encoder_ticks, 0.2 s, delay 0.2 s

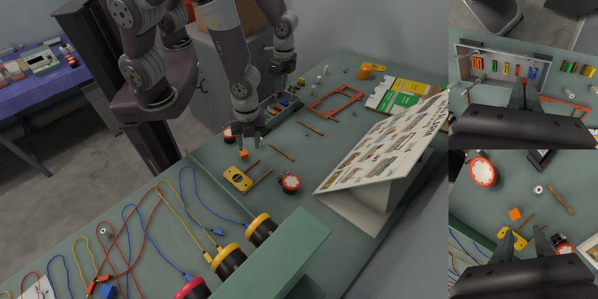R joints 21 20 23 120 -1 16 64, 339 -298 100, 0 0 -100, 100 10 0, 40. L joints -26 40 17 82 0 41 -21, 471 -13 106, 0 1 -100, 73 68 0, 7. Torso joints 761. Base. Camera 351 -757 618, -13 64 -75, 99 4 -13
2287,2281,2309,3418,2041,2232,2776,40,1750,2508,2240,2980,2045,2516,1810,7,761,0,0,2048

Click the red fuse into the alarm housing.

2287,2281,2309,3419,2042,2232,2775,40,1726,2566,2269,2962,2049,2444,1831,0,761,0,0,2048
